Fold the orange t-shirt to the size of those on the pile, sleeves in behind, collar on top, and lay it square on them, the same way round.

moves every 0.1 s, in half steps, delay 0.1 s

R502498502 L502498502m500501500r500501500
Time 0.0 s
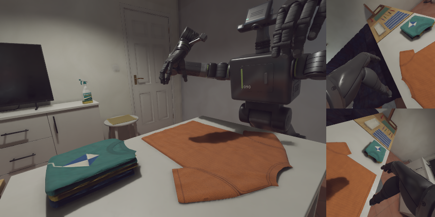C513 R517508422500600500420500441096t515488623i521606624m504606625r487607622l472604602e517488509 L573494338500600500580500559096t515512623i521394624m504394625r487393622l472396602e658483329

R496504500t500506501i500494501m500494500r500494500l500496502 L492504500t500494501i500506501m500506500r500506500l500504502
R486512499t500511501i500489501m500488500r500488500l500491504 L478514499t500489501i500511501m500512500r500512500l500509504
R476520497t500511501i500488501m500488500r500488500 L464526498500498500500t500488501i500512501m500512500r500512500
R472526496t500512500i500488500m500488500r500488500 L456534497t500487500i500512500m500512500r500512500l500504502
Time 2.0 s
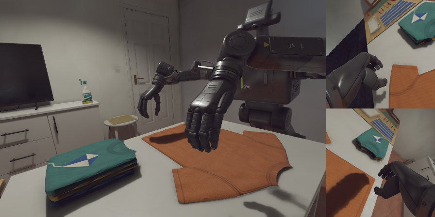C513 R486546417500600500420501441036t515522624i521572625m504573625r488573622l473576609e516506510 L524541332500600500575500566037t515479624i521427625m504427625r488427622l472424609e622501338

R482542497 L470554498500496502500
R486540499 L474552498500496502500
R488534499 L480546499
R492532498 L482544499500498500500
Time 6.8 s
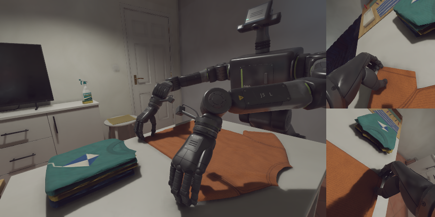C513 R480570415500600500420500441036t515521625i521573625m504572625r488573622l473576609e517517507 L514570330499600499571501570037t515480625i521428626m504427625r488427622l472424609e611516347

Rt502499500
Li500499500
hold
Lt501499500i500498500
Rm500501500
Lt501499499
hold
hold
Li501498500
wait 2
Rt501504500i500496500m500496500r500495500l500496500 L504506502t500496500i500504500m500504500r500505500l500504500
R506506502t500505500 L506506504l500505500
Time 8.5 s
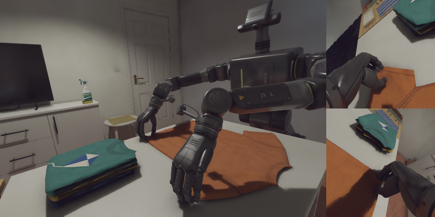C513 R481571416500600500420500440025t514526624i521565625m504566625r488565622l473568609e517517508 L515571331499600499571501570027t515475624i521432625m504433625r488435622l472432609e612516346

R510506505t501504500i500495500m500496500r500495500l500495500 L510508507t500497500i500505500m500504500r500505500l500505500
R510506505t500504500i500495500m500496500r500495500l500495500 L510508507t500497500i500505500m500504500r500505500l500505500
R510506505t500504500i500495500m500496500r500494500l500495500 L510506507i500505500m500504500r500505500l500505500
R508506506t501503500i500495500m500496500r500494500l500495500 L510508507t500497501i500505500m500504501r500505500l500505500
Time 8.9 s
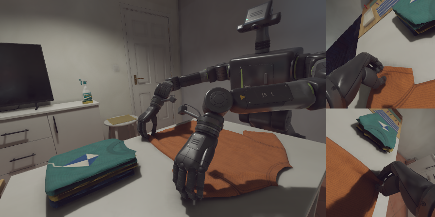C513 R482571417500600500420500441015t514531624i521560625m504561625r488560622l472563609e518517509 L516571332499600499571501570019t515471624i521437625m504437625r488440622l472438609e613516345

R508506506t501503500i500495500m500496500r500494500l500495500 L508508506i500505500m500504500r500505500l500505500
Rt501503501i500494500m500496501r500494500l500495500 Lt500497501i500505500m500505500r500505500l500505500
R504506504500500500500t501503501i500494500m500496501r500494500l500495500 Lt500495500i500506500m500505500r500506500l501506500
R502508502t500504500i500493499m500495500r500494500l500494500 L506508502t500495500i500506500m500505500r500506500l501506500
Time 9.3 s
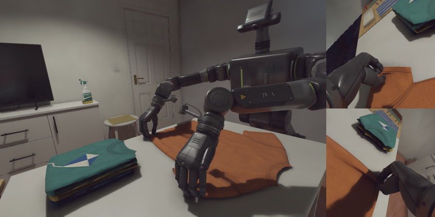C513 R483570418500600500420500440005t515536625i521555626m504556626r487551622l472556609e518517510 L516570333499600499571501570008t515467625i521443626m504443625r488447622l472445609e614516345

Rt500506500i500492498m500494500l500494500 Lt500494500i500506500m500505500r500506500l500506500
Rt500507499m500494499l500495500 Lt500494500i500506499m500505500
R502508502t501502499m500494499 Lt500493500i500507499m500505500
R502508502t501509498m500498499 L502508500t500492499m500506499
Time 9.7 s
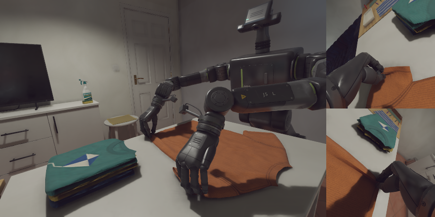C513 R483570418500600499420499440000t514537625i522551626m504551626r487547622l472550610e518517510 L517570333499600499571501570000t515463625i522448626m504449626r487453622l472451609e614516345

Rt503524491i498487495m500495497 Lt501485495i499508497m500504498
R502506502t505538482i497480491m501491495 L504506500t504469486i497516493m501508495
Rt506542476i497476488m501489494 Lt506457476i496523489m501512493
R502506502t506542476i497476488m501489494 Lt506458476
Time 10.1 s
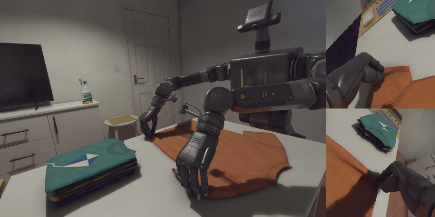C513 R483570418500600499420500440000t515539625i522551626m504550625r488547622l472549609e518517510 L517571333499600500571501570000t515460625i525451625m505449626r488453622l472451609e614516345

hold
Li495522489
hold
Li496523488
Lt507459476
R502502502 L502498498
R502496502500500502500 L504484498
R504492502 L504470500
